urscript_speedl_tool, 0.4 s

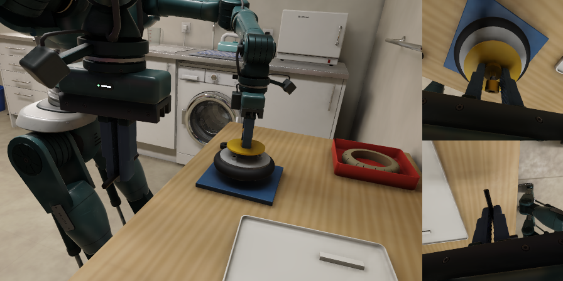R -100 178 322, -1 100 0, -98 -1 20, 6. L 101 265 652, -1 100 -1, -6 -1 -100, 25. Base. Camera 371, 2 38 92, 100 -6 0

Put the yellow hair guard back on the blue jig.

speedl(in_tool([0.000, 0.000, 0.000, 0.00, 0.00, 0.00]), a=5) # right
rq_move(255) # right
speedl(in_tool([0.001, 0.000, -0.020, 0.00, 0.00, 0.00]), a=5) # left
rq_move(207) # left
set_base([0.000, 0.000, 0.000])
